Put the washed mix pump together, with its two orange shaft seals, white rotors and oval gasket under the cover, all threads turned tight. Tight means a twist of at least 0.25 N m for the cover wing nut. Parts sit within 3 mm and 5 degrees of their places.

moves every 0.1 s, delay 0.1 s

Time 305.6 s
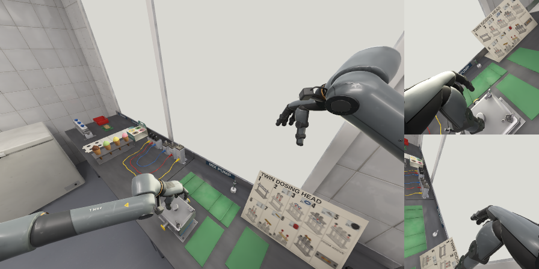C534 R573560345500600500503500600096t517487622i529606623m506607625r482607621e623562263 L469647334500600501427500431043t517494623i527414625m506456575r487460567e380575263

L482487487
L489497494
hold
hold
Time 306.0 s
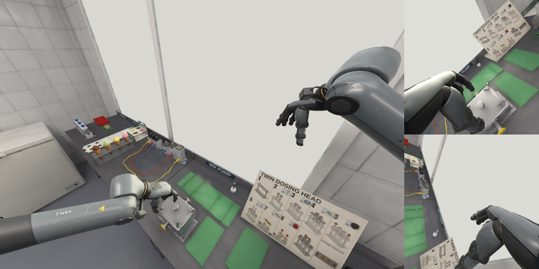C534 R573560345500600501503499600096t517487622i529606623m506607625r482607621e623562263 L462642329500600500427500432043t517494623i527414625m506456575r487460567e377568259

hold
hold
hold
hold
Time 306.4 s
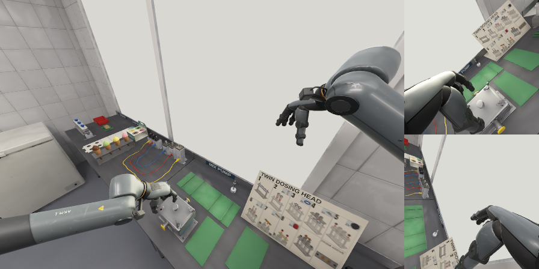C534 R573560345500600500503500600096t517487622i529606623m506607625r482607621e623562263 L461642329500600500427500432043t517494623i527414625m506456575r487460567e377567258

hold
hold
hold
hold
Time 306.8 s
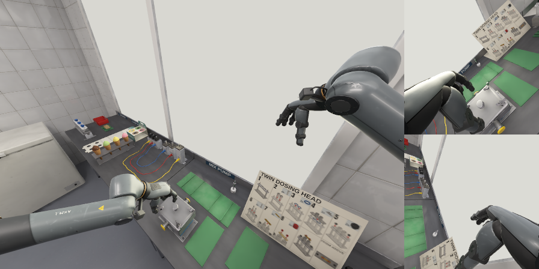C534 R573560345500600500503500600096t517487622i529606623m506607625r482607621e623562263 L461642329500600500427500432043t517494623i527414625m506456575r487460567e377567258

hold
hold
hold
hold
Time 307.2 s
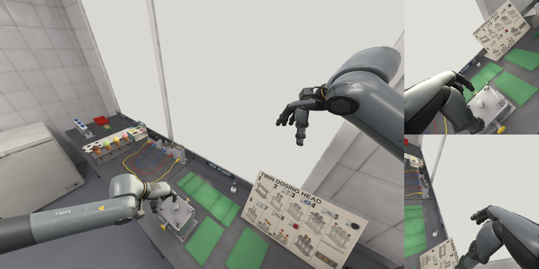C534 R573560345500600500503499600096t517487622i529606623m506607625r482607621e623562263 L461642329500600500427500432043t517494623i527414625m506456575r487460567e377567258

done
